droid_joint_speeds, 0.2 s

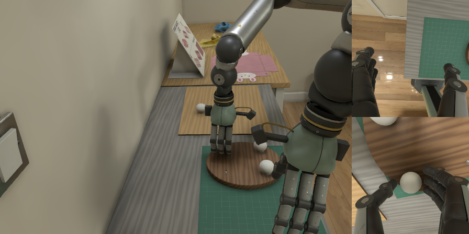R joints 99 18 -120 84 -63 11 77, 578 -112 47, 1 0 -100, 18 98 0, 51, tips 0 -35 145, 23 32 146, 0 34 147, -23 32 147. L joints 141 65 -135 125 -72 6 -125, 485 346 221, 26 -1 -97, 0 -100 1, 126, tips 0 76 145, 23 -74 147, 0 -74 147, -23 -74 147. Torso joints 720. Base. Camera 599 802 617, 12 -88 -45, -99 -10 -7

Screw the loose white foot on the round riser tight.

[0.17, -0.08, -0.31, 0.08, 0.29, 0.13, -1.87, 0.60, 0.000, 0.000, 0.000, 0.000, 0.000, 0.000, 0.000, 0.000, 0.000, 0.000, 0.000, 0.000, 0.00, 0.00, 0.00, 0.00, 0.00, 0.00, 0.00, 0.00, 0.000, 0.000, 0.000, 0.000, 0.000, 0.000, 0.000, 0.000, 0.000, 0.000, 0.000, 0.000, -0.001, 0.000, 0.000, 0.00]
